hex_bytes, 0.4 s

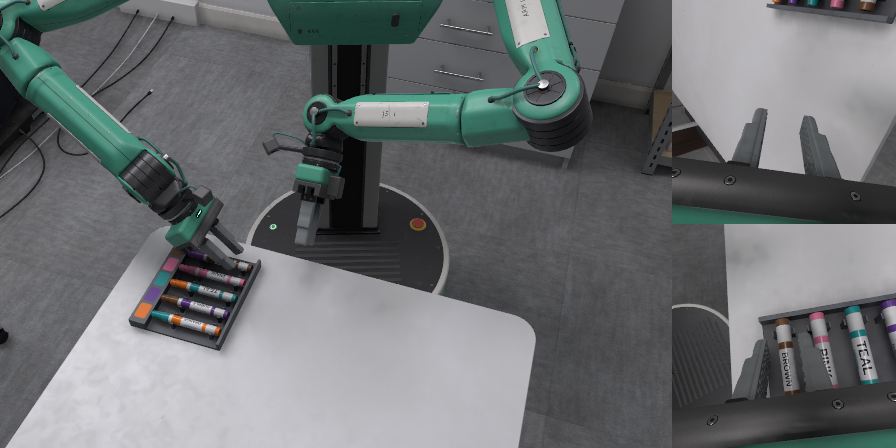R -187 982 803, 62 76 -19, -30 0 -95, 27. L -49 899 775, -20 67 -71, 23 74 63, 32. Base. Camera 1026, 0 74 67, 100 0 0

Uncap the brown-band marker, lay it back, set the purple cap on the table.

76A8008A8800800800C08800800800800800800B5E800800800
